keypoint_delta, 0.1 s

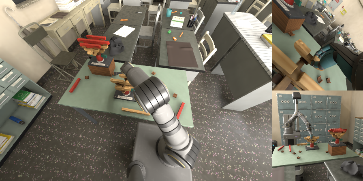R -54 583 519, -2 100 3, 12 -3 99, 15, tips 14 25 105, 18 53 106, 3 53 105. Base. Head 10 57. Camera 763, 0 84 55, 100 0 0

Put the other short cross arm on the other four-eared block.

R500507500501499514498500486t500516495i500492498m500493497 B500500500
